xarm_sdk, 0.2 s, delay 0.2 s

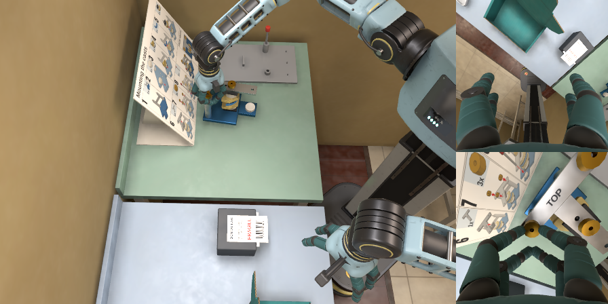R 373 -568 143, 0 0 -100, -98 19 0, 18, tips 18 -17 130, 19 17 130, -19 5 126, -19 -5 127. L 520 32 385, 0 0 -100, 0 -100 0, 112, tips 19 66 131, 19 -66 131, -19 -66 131, -19 66 131. Camera 799 17 1139, -31 -35 -88, -78 63 2
right.set_servo_cartesian([373.3, -568.1, 143.5, 179.9, -0.1, -100.9])
right.set_gripper_position(140)
right.move_thumb(18.2, -17.4, 130.2)
right.move_index(18.6, 17.3, 130.5)
right.move_middle(-18.6, 5.2, 126.4)
right.move_ring(-18.6, -4.7, 126.6)
left.set_servo_cartesian([519.9, 32.1, 385.3, -179.9, 0.1, 0.0])
left.set_gripper_position(850)
left.move_thumb(18.6, 66.1, 131.0)
left.move_index(18.6, -66.1, 131.0)
left.move_middle(-18.6, -66.1, 131.0)
left.move_ring(-18.6, 66.1, 131.0)

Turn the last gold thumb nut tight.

right.set_servo_cartesian([378.0, -570.1, 143.8, 179.6, 0.1, -117.0])
right.set_gripper_position(26)
right.move_thumb(18.5, 7.8, 117.2)
right.move_index(18.6, -19.7, 107.5)
right.move_middle(-18.6, -18.2, 110.6)
right.move_ring(-18.6, 18.6, 109.7)
left.set_servo_cartesian([519.2, 32.0, 385.6, -179.9, 0.1, 0.0])
